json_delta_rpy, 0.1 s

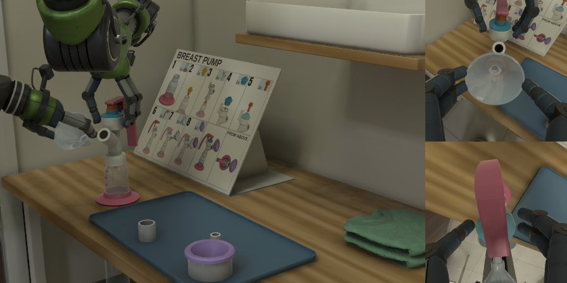R 548 134 983, 1 0 -100, 26 -97 1, 59, tips 0 -39 146, 12 38 147, -12 37 147. L 408 102 990, 80 19 -57, 24 -97 0, 72, tips 0 44 145, 12 -46 147, -12 -45 146. Base. Camera -460 -938 1334, 75 60 -27, 62 -79 -2

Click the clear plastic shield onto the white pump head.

{"right": {"grip": 0.41, "thumb": {"thumb_x": 0.0, "thumb_y": 2.6, "thumb_z": 0.0}, "index": {"index_x": 0.0, "index_y": -2.7, "index_z": 0.0}, "middle": {"middle_x": 0.0, "middle_y": -2.7, "middle_z": 0.0}}, "left": {"grip": 0.46}}
